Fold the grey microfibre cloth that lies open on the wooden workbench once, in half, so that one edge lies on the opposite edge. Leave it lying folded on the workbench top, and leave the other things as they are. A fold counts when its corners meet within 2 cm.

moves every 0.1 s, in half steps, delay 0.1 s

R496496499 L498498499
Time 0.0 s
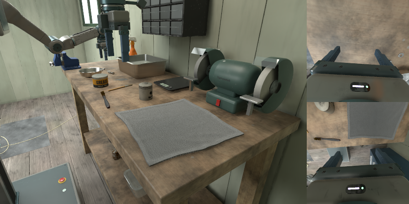C523 R471522395500600500553500415110e426423329 L397564628500600500553500415110e332529567

R499496497
R512494489501504498500
R533492473500512494500
R557488452501522492500
R580486429500532489500
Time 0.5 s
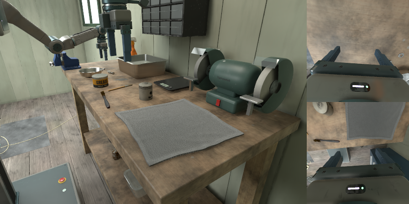C523 R475521392502600500549499413110e425426326 L397565628500600500553500415110e332529567

R595488404502540488500
R602494381501548490500
R597504363501556492500
R585520350501562498500
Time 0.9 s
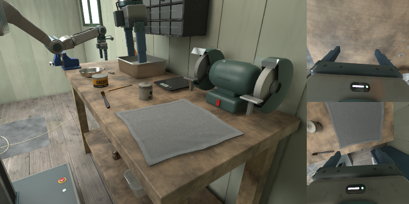C523 R491520375507600500526498404110e421442317 L397565627500600500553500415110e332529567

R568536350501564503500
R546554357503564510500e482634479
R525568371504560514500e489632490
R506574392504554518500e493628502
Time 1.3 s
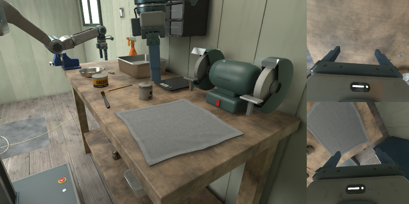C523 R501528353503600500492501400110e418463313 L397564627500600500553500415110e332529567

R492574414502546520500
R486566438502536518500
R484550460502526513500
R486530478501514509500
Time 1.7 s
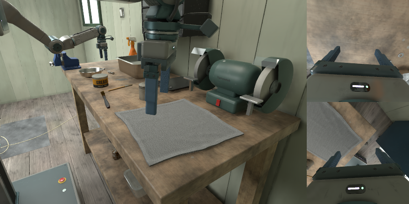C523 R501539341494600503470501404110e417478314 L397564627500600500553500415110e332529567

hold
R492502497499502502500
hold
hold
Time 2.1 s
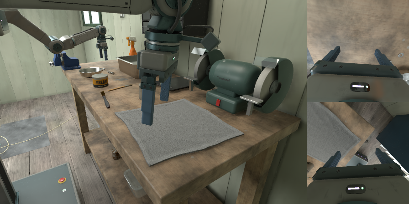C523 R500541340492600503468500405110e417480314 L397564627500600500553500415110e332529567

hold
hold
hold
R494494500
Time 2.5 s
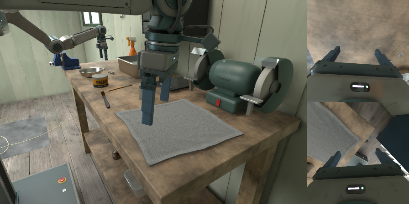C523 R500541340491600503468500405110e417481314 L397564627500600500553500415110e332529567

R490492499
R489492500
hold
hold
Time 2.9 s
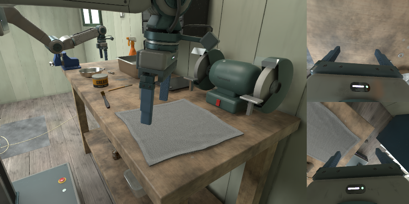C523 R499541340491600503468500405110e417478314 L397564627500600500553500415110e333529567

hold
hold
R487526502500500500460
R478558503500500500460
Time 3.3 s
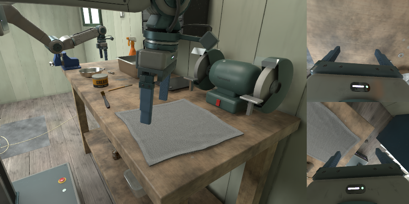C523 R499541340492600503468500405110e417478313 L397565627500600500553500415110e332529567

R468592506500500500460
R468610506500500500460
R473620503501500498460
R480620502501500498463
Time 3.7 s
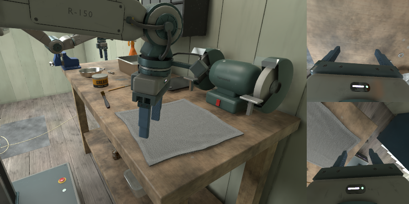C523 R495557341491600503468500405047e414486314 L397564627500600500553500415110e332529567

R492606499
R498586499
R503556499
hold
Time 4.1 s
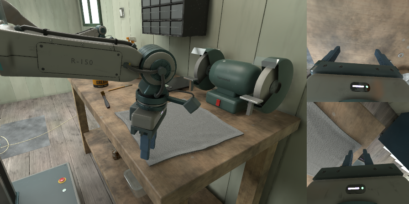C523 R495573341492600503468500405032e412501318 L397564627500600500553500415110e333529567

hold
hold
hold
hold
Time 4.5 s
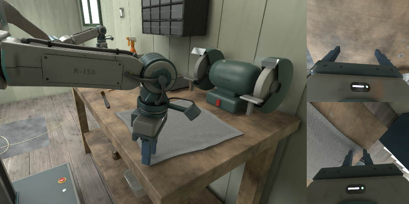C523 R495574341492600503468500405032e412503319 L397564627500600500553500415110e332529567

hold
hold
R499496502
hold
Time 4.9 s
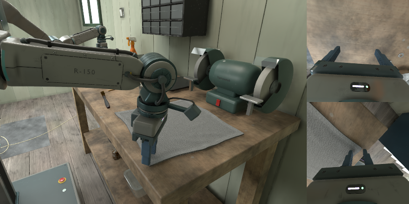C523 R495574341492600503468500405032e412503319 L397565627500600500553500415110e332529567

hold
hold
hold
R498498499
